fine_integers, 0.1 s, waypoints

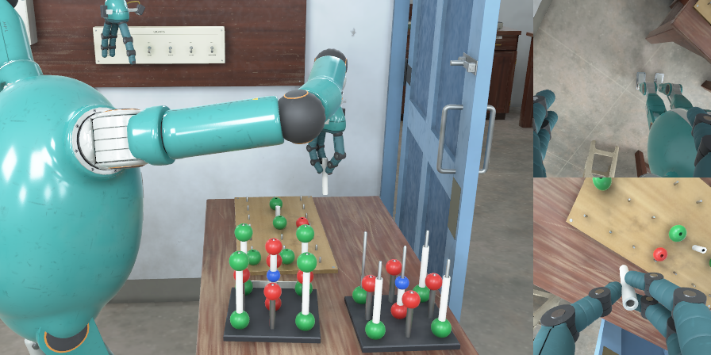R 510 -276 189, 0 0 -100, -2 100 0, 0, tips 0 -7 145, 12 11 146, -12 8 146. L 294 326 389, 0 0 -100, 0 -100 0, 126, tips 0 75 145, 12 -74 147, -12 -74 147. Base. Camera -439 -1275 657, 58 74 -34, 79 -61 1
50952,-27552,18926,-365,31384,-7,0,0,-748,14506,1152,1085,14618,-1151,764,14626,29448,32610,38883,31380,0,25,12610,0,7514,14544,1151,-7407,14654,-1152,-7407,14654,0,0,0

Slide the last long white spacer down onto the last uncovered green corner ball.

48625,-31896,20826,-356,31442,-20,92,0,-185,14266,1152,629,14438,-1151,370,14468,29419,32626,38962,31391,0,27,12610,0,7514,14544,1152,-7407,14654,-1151,-7407,14654,1,16,1
